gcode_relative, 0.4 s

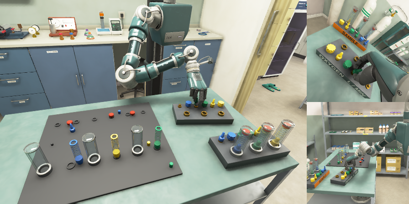R 477 -62 68, 7 -2 -100, 98 -21 7, 15, tips 14 31 124, 25 59 125, 6 64 126, -10 43 56, -22 42 51. Base. Camera 952 -562 501, -72 39 -57, 45 89 4

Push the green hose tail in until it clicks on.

G91 G1 X-0.3 Y-0.6 Z0.5 A0.0 B0.0 C0.0 S24.1
M100 (thumb) 0.9 -2.9 0.0
M100 (index) -1.0 7.8 -0.1
M100 (middle) 1.0 1.1 -0.3
M100 (ring) 0.2 -1.4 6.4
M100 (little) -0.5 -1.4 5.6
